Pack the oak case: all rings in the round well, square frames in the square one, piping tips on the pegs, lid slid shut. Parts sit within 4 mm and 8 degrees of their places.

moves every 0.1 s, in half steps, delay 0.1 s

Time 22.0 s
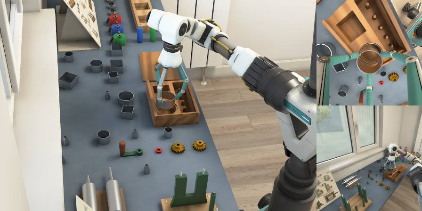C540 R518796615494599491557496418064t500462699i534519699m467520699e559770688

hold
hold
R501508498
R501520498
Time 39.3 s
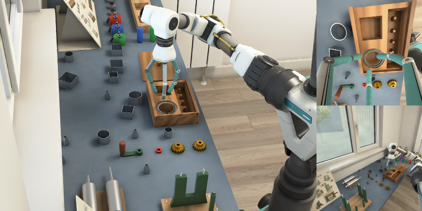C540 R514795620500599488590494457047t500470700i526515699m475515699e562766689

hold
R483494510502496501500t500496500i503502500m497502500
R462492522503488502500t500491500i508505500m492505500
R441500534505476504500t500491500i508505500m492505500
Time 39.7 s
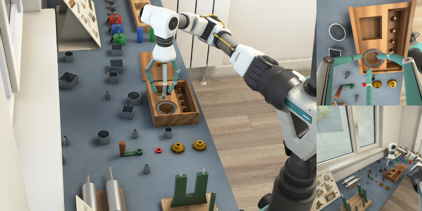C540 R513794621500599488591495458051t500467700i527516699m473516699e561766689

R430510538509464504500
R430520538511456505500i502501500
R431524537514452505500
R431528537512452504500
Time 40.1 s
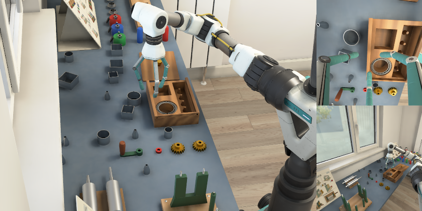C540 R502796627501600492597498477066t500460700i534520699m466520699e558764688

R433528538512452504500
R435532535510458503500
R445532532508468503500
R463522520505480504500
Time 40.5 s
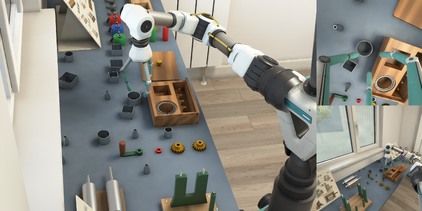C540 R490802633501600499600499502066t500460700i534520699m466520699e554762686

R482510511
hold
hold
R503498500500500500500
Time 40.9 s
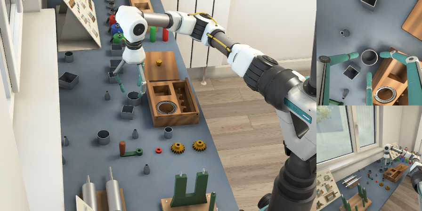C540 R486804635500600500600500508066t500460700i534520699m466520699e554762686

hold
hold
R503516500
R503536500t500503500i498499500m502499500
R503546502500502500500t500505499i495497499m505497499
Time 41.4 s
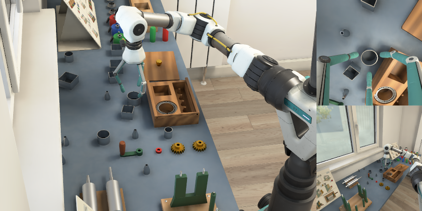C540 R486805635500600500600500508066t500460700i534520699m466520699e554762686

R504540501t500502500i499499500m501499500
R503524500
R504510498500500500500
hold
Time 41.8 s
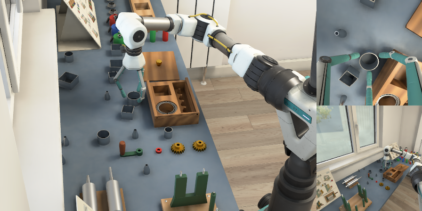C540 R486812636500600500600500508062t500463700i532519699m468518699e556764687

Rt500503500i498499500m502499500
Rt500505500i496498500m504498500
Rt500506499m504498500
Rt500504500i496498500m504498500
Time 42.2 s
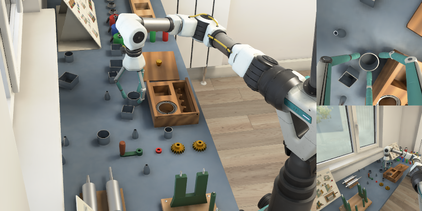C540 R486812636500600500600500508055t500467700i530517699m470517699e556764687

Rt500502500i498499500m502499500
Rt500506498i492495498m508495498
Rt500512497i486491496m515491496
Rt500514496i483490495m517490495
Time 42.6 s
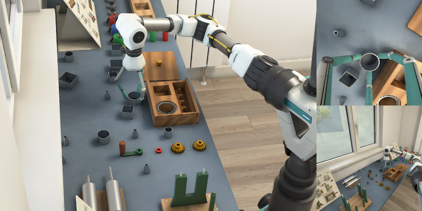C540 R486812636500600500600500508049t500470699i527516699m473516699e556764687

R503492500t500513497
R503472500
R504446498500502500500
R513414492498508499500
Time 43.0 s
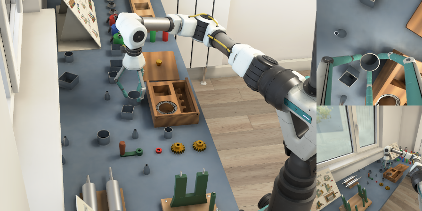C540 R486809636500600500600500508048t500471698i527516699m473516699e555763686

R527394483494516498500
R554400467492524497500
R580420452490528497500
R601446440491530496500
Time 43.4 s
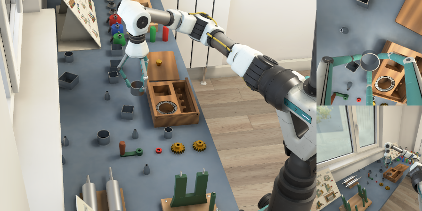C540 R493794631501600496600499497048t500471698i527516699m473516699e553762685

R610464434489532495500
R614480432490530493500e528504516
R610494434490528493500e530510517
R588516448492520494500
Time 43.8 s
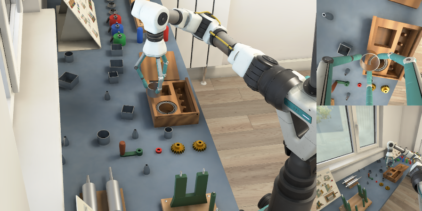C540 R511790620502600491598496480048t500471698i527516699m473516699e557762687

R561536463494514495500
R531536481
R516522492
hold
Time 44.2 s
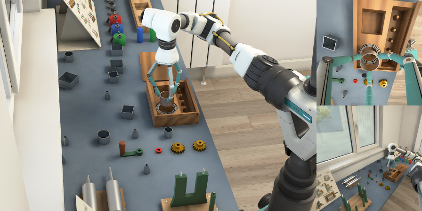C540 R518795616503599488596494474048t500471698i527516699m473516699e561764689

hold
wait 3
R502496501
hold
hold
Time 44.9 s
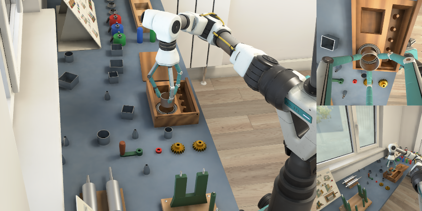C540 R518796616504599488596493474048t500471698i527516699m473516699e561764689

hold
hold
R500510500
R497522500
R499526502e513516502
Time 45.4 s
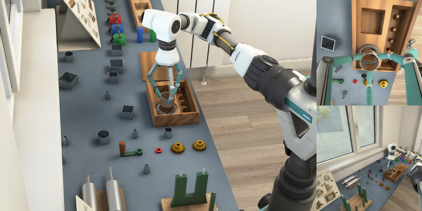C540 R518796616504599488596493474048t500471698i527516699m473516699e562764690

R500520500e510518503
R503512500
R502510501
R503508502t500512498i484489496
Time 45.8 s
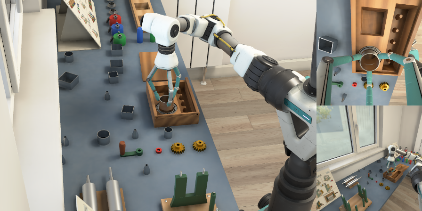C540 R518800616504599488596493474048t500471698i527516699m473516699e563766690

R503510502
R502512497506500502500
R503516492515500503500
R505520486519500504500
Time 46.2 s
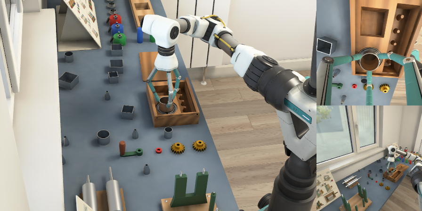C540 R517802617503599489596494474048t500471699i527516699m474516699e563766690

R508520486521500505500
R508516489
R505510494t500509498i488492497m512493497
Rt500503499i496497499m504498499
